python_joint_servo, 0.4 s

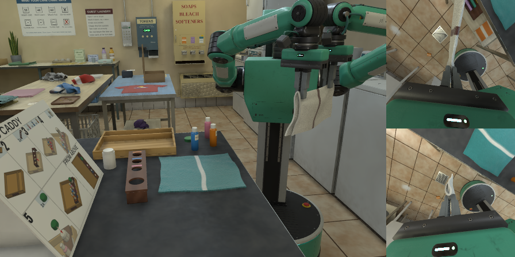R joints 116 -1 -96 45 -67 104 -101, 687 33 279, -1 0 -100, -52 -86 1, 4. L joints 126 34 -97 100 122 -99 35, 513 133 281, 0 0 -100, -53 -85 0, 4. Torso joints 467. Base. Camera 1539 -64 443, -92 -23 -30, -23 97 -2
right.servo_j([2.017, -0.021, -1.672, 0.794, -1.169, 1.809, -1.758])
right.gripper.move(0.004)
left.servo_j([2.200, 0.599, -1.684, 1.748, 2.122, -1.720, 0.602])
left.gripper.move(0.004)
torso.move(0.467)
base.move(0.000, 0.000, 0.000)

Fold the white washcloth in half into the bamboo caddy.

right.servo_j([2.015, -0.024, -1.674, 0.788, -1.172, 1.808, -1.765])
right.gripper.move(0.000)
left.servo_j([2.198, 0.600, -1.687, 1.746, 2.121, -1.721, 0.602])
left.gripper.move(0.000)
base.move(-0.076, -0.080, 0.170)
